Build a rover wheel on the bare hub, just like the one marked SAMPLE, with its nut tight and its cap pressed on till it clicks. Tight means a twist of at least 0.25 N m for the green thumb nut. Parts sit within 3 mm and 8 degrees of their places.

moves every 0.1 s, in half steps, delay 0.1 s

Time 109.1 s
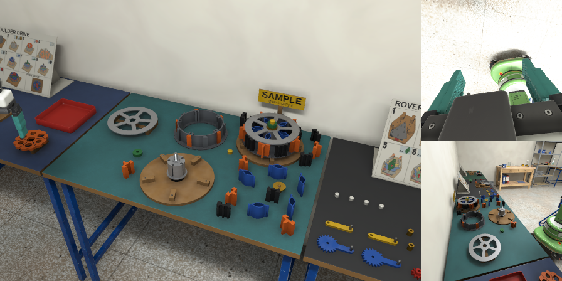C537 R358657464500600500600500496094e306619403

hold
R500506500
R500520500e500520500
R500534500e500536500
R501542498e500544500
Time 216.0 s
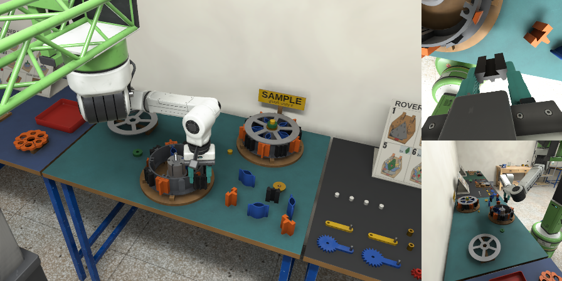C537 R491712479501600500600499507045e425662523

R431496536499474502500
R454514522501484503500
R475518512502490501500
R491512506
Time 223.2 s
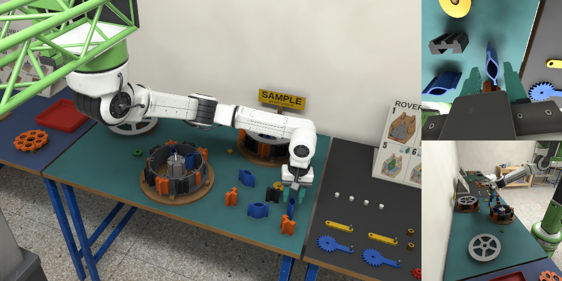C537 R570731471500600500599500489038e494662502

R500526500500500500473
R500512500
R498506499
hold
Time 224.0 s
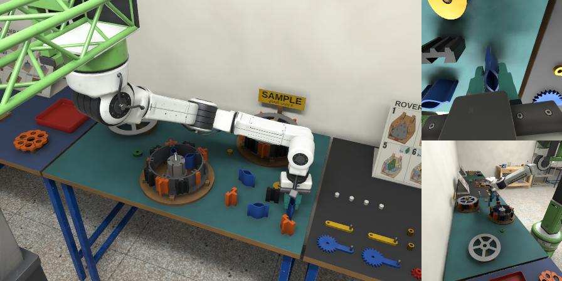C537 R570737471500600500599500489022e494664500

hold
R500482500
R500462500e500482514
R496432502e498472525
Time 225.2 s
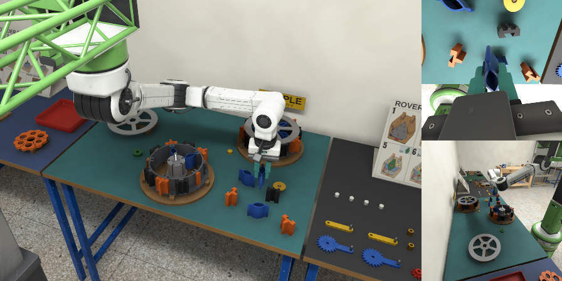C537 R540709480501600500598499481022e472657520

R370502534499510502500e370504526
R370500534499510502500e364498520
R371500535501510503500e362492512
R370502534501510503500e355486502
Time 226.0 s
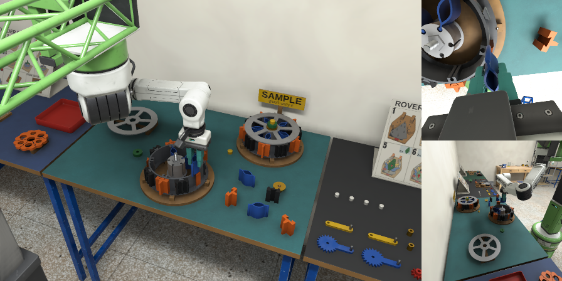C537 R482709496500600500594500467022e404651523

R396508527500506500500
R425514520499506502500
R453520512
R478514507
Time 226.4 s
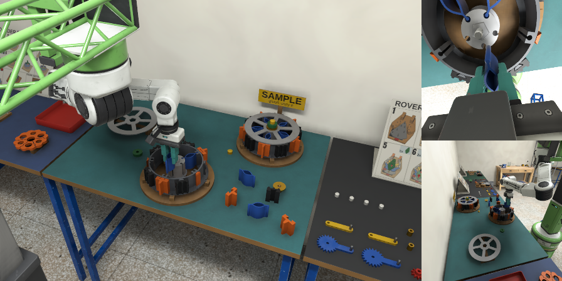C537 R466712500500600500593500463022e385645514

hold
hold
hold
hold
hold
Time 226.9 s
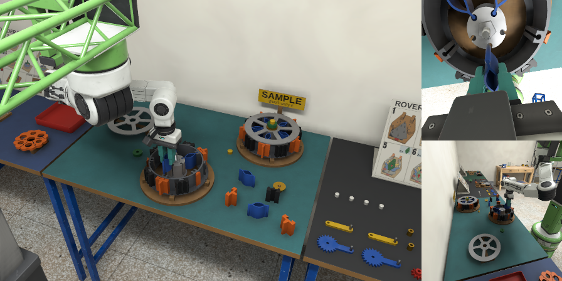C537 R465712500500600500593500463022e384645513

R501500498
hold
R501500498
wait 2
R500504500501502498500
R500510500
R500512500
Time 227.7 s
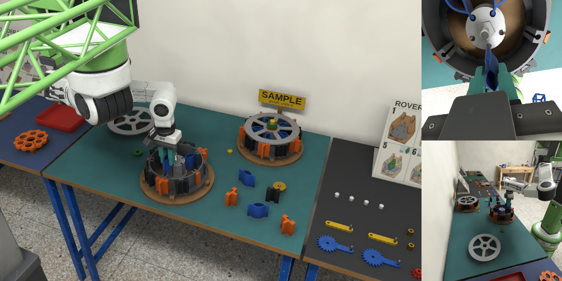C537 R465713500500600500593500462022e384645513

R501510498
hold
R500502500
hold
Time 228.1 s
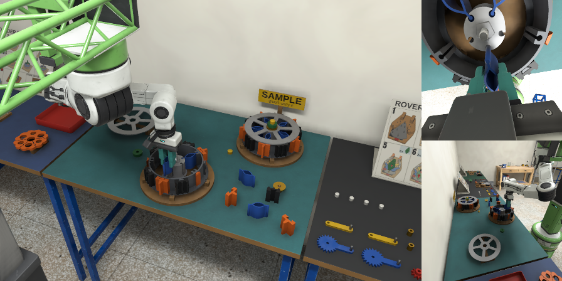C537 R465715500500600500593500462022e384646513

hold
R500508500
R500520500
R500532500
R498538499
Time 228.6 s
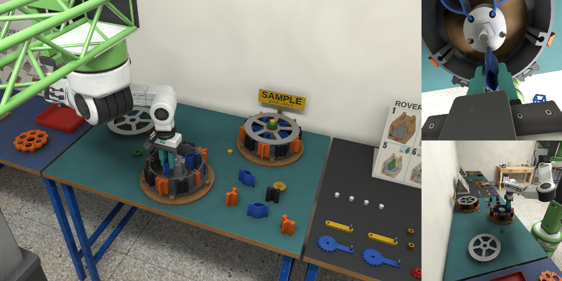C537 R465718500500600500593500462022e384649512

R500540500
R500538500
R500530500
R498520499
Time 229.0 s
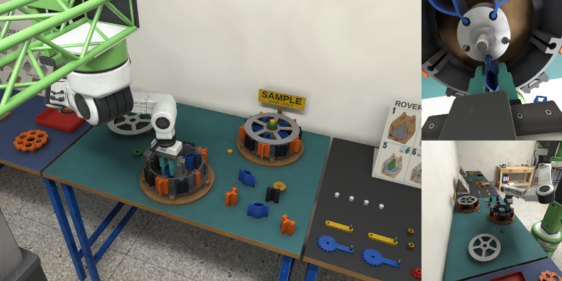C537 R465726500500600500593500462022e384652510

hold
R501502498
hold
hold
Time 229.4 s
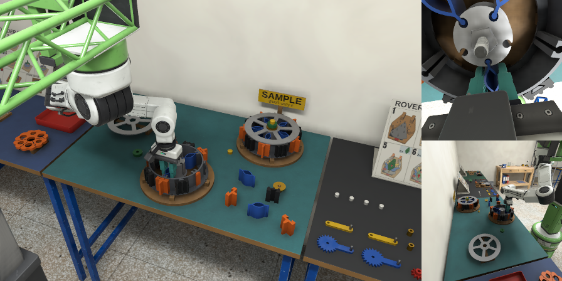C537 R465728500500600500592500462022e384653510

R500500500500500500510
hold
hold
hold
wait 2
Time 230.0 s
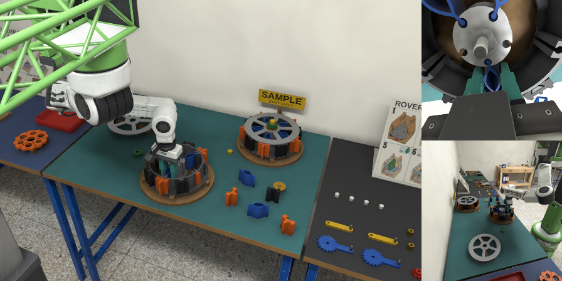C537 R465728500500600500592500462032e384653510

hold
hold
R500482500
R500464500e499478512
R500454500
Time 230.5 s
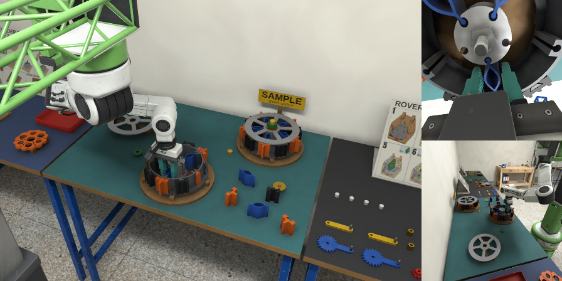C537 R465725500500600500592500462032e384651511

R506458499
R525472495500498500500
R548490493500498500527
R582498489500496500500
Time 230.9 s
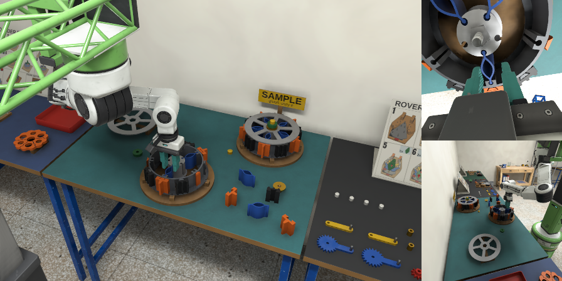C537 R470719499500600500593500463032e389651515

R611500485500494500500
R628500481500494500500e642544543
R633500480500494500500e648536533
R633500480500494500500e649530522
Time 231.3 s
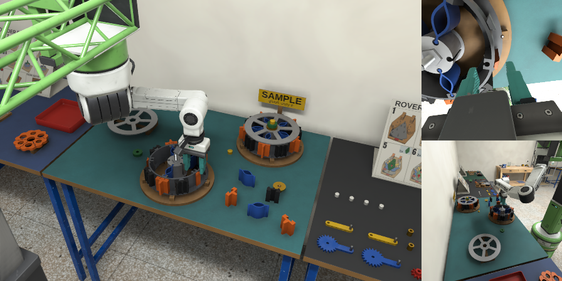C537 R495719496500600500594500467054e417660523

R633500480500494500500e645522510
R635500481501494498500e641514500
R636500482501494498500e637504492
R635500481501494498500e633498485
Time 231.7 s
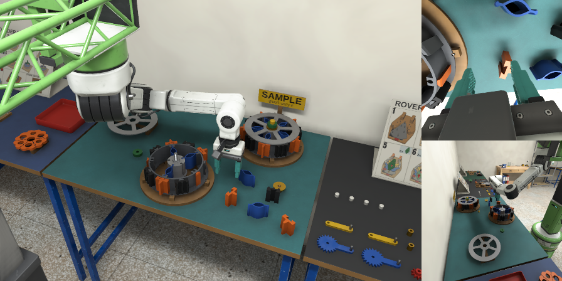C537 R524719491499600500596501471059e448663523

R635502481501494498500e628492477
R626516483501494498500e616494469
R613530486e598498464
R580534491499496497500e567502468
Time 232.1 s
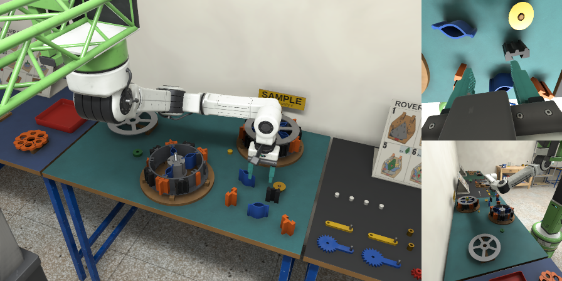C537 R550722487499600500597501475059e473662516

R551530495
R523518501
hold
R501498503
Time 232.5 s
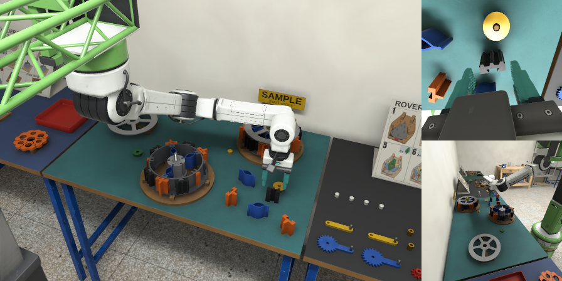C537 R557726486499600499597500476059e479663513

R499498502501500498500
hold
R500500500
R501508498
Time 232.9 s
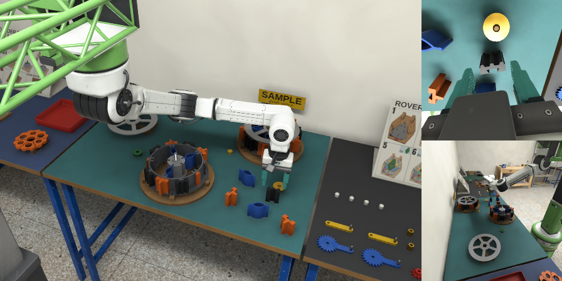C537 R557726486500600500597500476059e478663513

R501518498
R500534500
R500544500
R498538499
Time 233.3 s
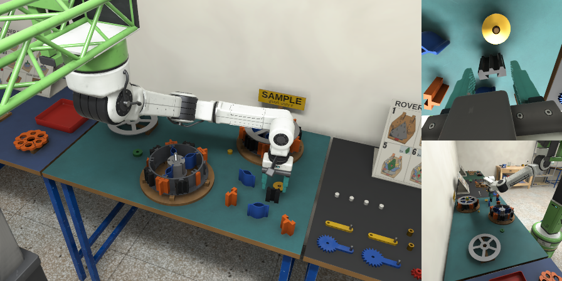C537 R557733486500600500597500476059e478666511

R500526500500502500474
R500514500
hold
R500500500
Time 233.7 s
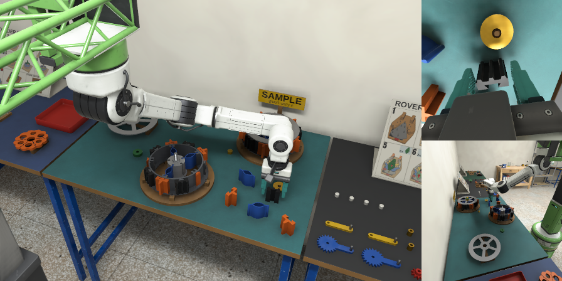C537 R557737486500600500597500475050e478667510

hold
hold
hold
hold
R497484501
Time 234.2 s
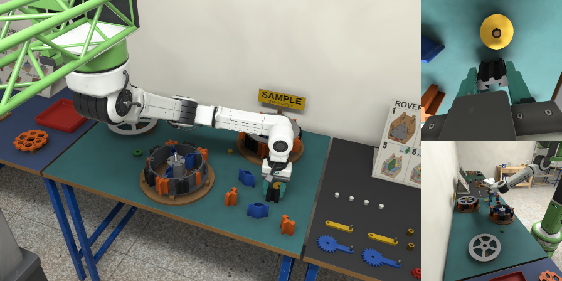C537 R557737486500600500597500475045e478667510

R491462503500504500500e495482518
R473434511500518500500e478468536
R450412522500536500500e458460549
R422402535500554500500e430452559
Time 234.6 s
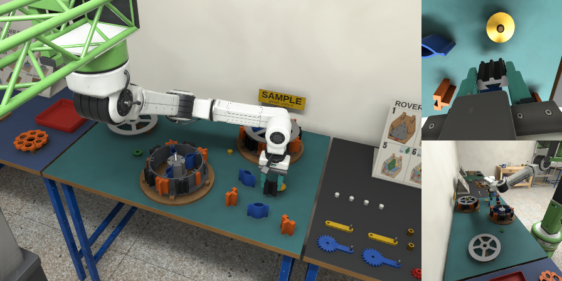C537 R551724489501600500593499463045e473661517

R396406544501570503500e408448564
R383432550501580503500e390450557
R378460551499584502500e379456545
R376480553499584502500e373460533
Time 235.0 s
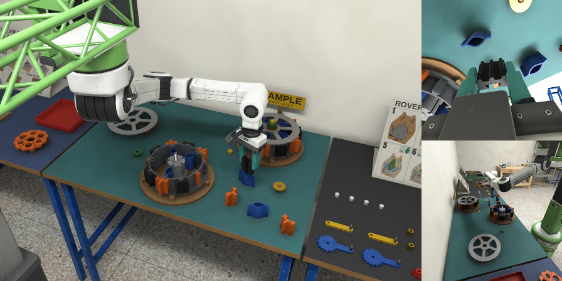C537 R528709499501600500560500420045e451651529

R378494551501584503500e371466520
R387502547501578503500e381466510
R400508542499568502500e394466501
R428514529499550502500
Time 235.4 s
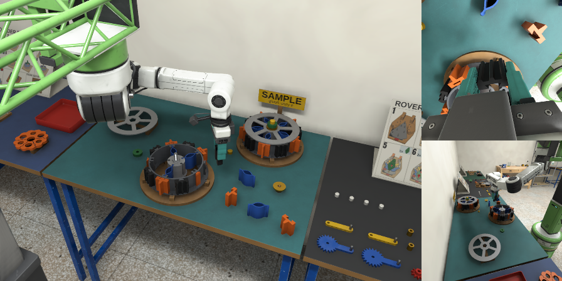C537 R505709509500600500508500400045e426644532

R455520518499530502500
R480514508500514500500
hold
hold
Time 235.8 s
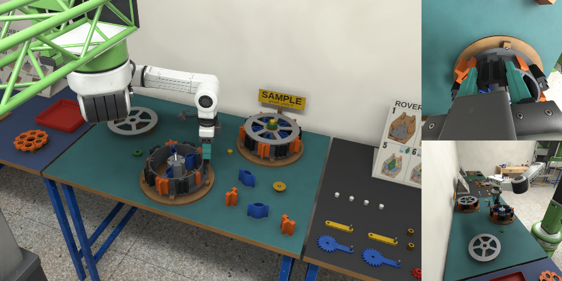C537 R499712512500600500493500400045e419643531

R500500500
hold
R500504500
R501510498500502500500
R499512497
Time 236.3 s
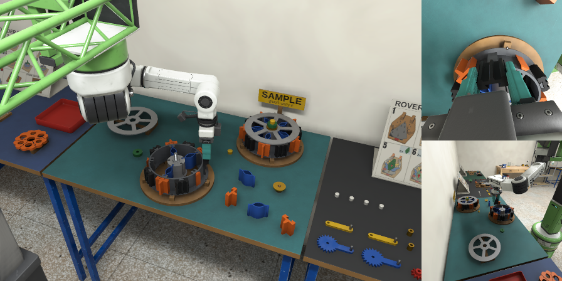C537 R499713512500600500493500400045e419644531

R499510497
R500504500
hold
hold
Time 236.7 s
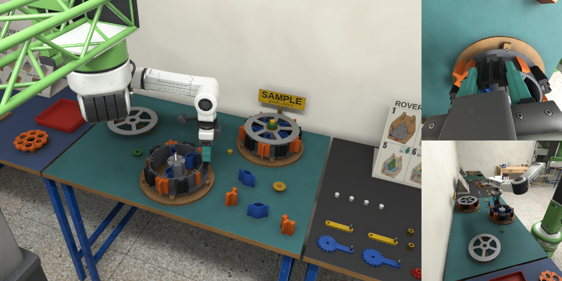C537 R499715511500600500493500400045e419645530

R500500500
R500502500
R500510500
R500518500
R500530500
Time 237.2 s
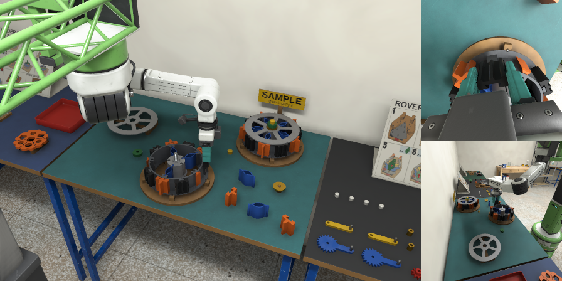C537 R499717511500600500493500400045e419646530

R498540499
R500542500
R500538500
R500530500
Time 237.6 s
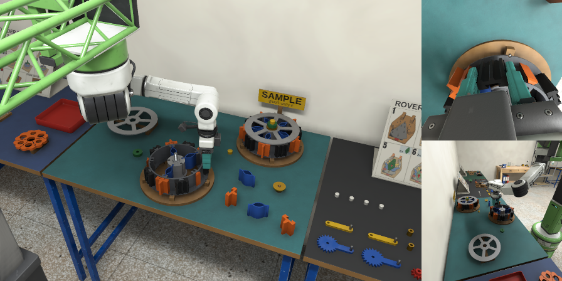C537 R499726511500600500493500400045e419650528

R500520500
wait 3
R500500500500500500510
R500500500500500500509
hold
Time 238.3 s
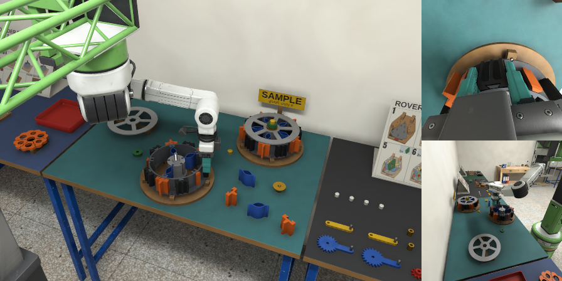C537 R499728512500600500493500400045e420652528

hold
hold
hold
hold
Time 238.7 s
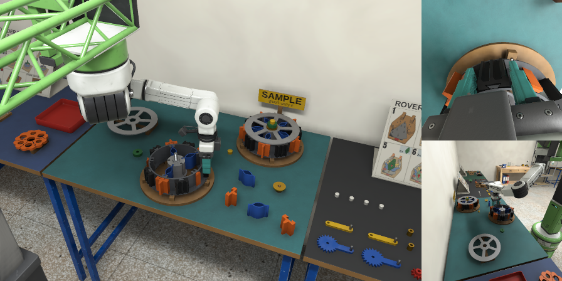C537 R499728512500600500493500400054e420652528

hold
R499482497e501486506
R501464498e501476510
R502454501
R507458500500502500500
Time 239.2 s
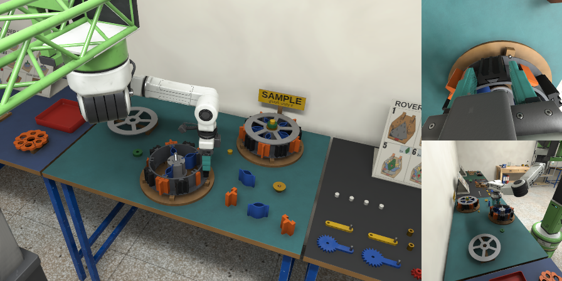C537 R499722511500600500493500400054e420648529

R527472496500512500500
R552490494500524500484
R586500490500540500500
R613504486500554500500
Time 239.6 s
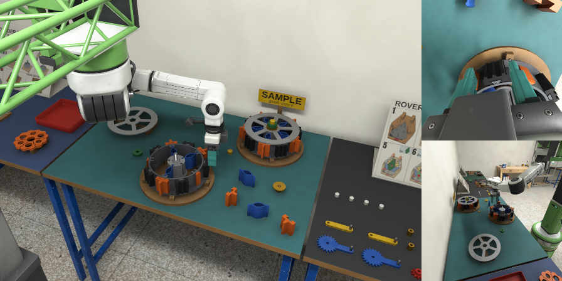C537 R507719511500600500480500402054e425646531

R623516485500558500500e630494502
R611530487500552500500
R583534490501538498500
R552530494501524498500
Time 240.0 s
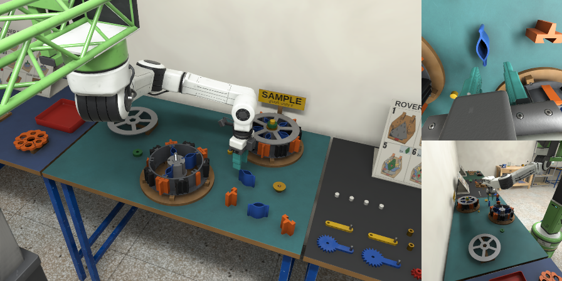C537 R532724507499600500442499418038e455647530

R523518498501512498500
R507506500
hold
hold
hold
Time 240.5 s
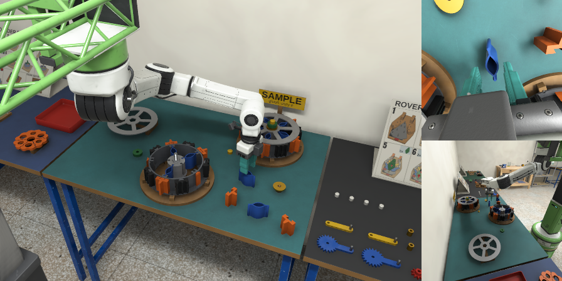C537 R535726507500600500438500421038e458648529

hold
hold
R497500501
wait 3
R501508498
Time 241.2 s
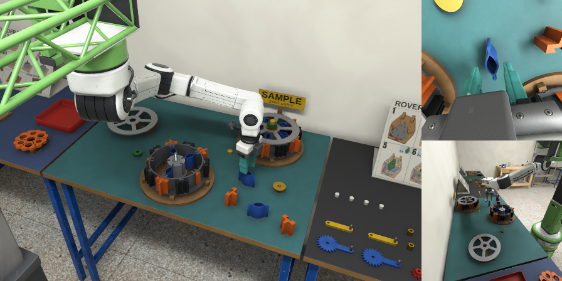C537 R535726507500600500438500421038e458648529

R501518498
R499534497
R498542499
R500538500
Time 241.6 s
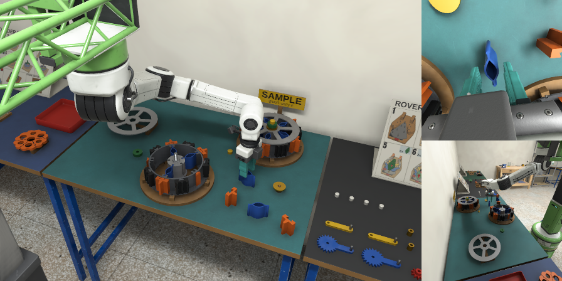C537 R535733507500600500438500421038e458652527

R500526500500500500473e503508495
R500514500
hold
hold
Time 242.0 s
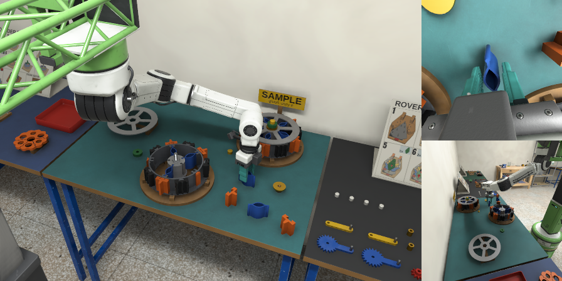C537 R535737507500600500438500421029e459653527

hold
hold
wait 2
R500486500
R496468499
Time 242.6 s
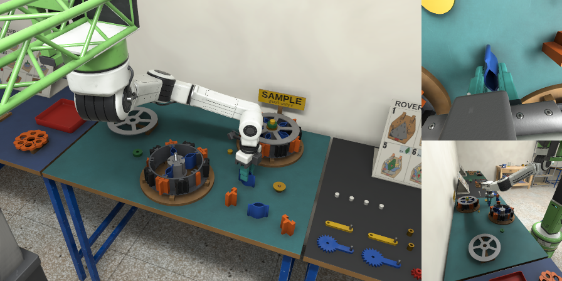C537 R535737507500600500438500421022e459653527

R484440499
R466418497
R437408497500502500500e440448530
R410410495e416444529
